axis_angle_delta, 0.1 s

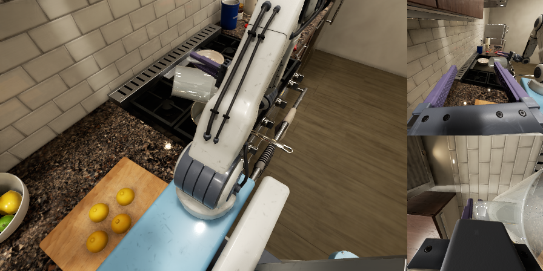R 538 -477 333, 98 8 17, 16 11 -98, 9. L 602 105 489, 27 -96 -8, -96 -27 11, 80. Camera 202 -59 678, 33 -47 -82, -81 -58 0

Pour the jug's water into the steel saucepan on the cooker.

right position: -0.2 -0.1 0.1; rotation: 0.19 -0.97 0.15 0.8; gripper: 0.0
left position: 0.0 0.0 0.0
